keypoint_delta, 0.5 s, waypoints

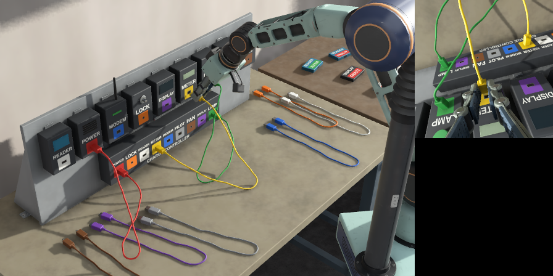R -23 993 1612, -43 82 39, -68 0 -74, 15. Base. Camera 1209, 0 58 81, 100 0 0

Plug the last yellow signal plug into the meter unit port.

R494498507491500491510500513 B500500500
